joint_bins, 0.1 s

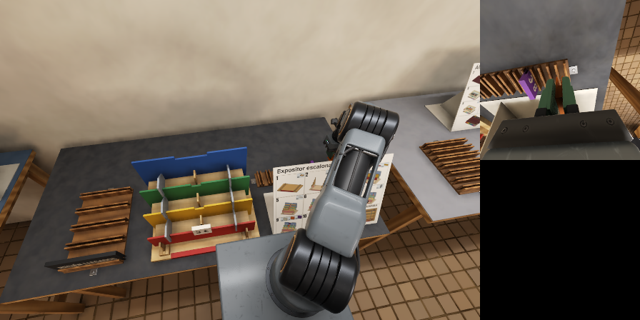R joints 37 64 71 0 45 -36, 510 -336 101, 0 0 -100, 0 -100 0, 12. Torso joints 590. Base. Camera 12 154 848, 57 -10 -81, -17 -99 0

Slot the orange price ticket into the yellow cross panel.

127 116 134 128 134 129 0 128 128 128 128
